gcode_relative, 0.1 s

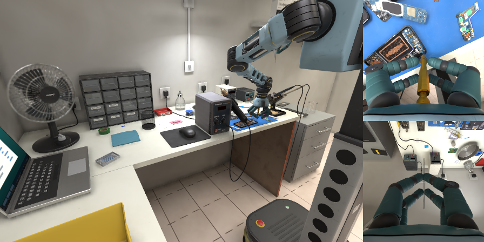R 473 -220 1169, 57 0 -82, 0 100 0, 0, tips 19 -7 130, 19 6 130, -19 9 130, -19 -7 131. L 376 -25 787, 0 0 -100, -52 -85 0, 13, tips 19 14 109, 19 -15 110, -19 -14 109, -19 14 109. Base. Camera -331 857 1214, 82 -42 -39, -46 -89 -2

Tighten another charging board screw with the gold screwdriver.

G4 P0
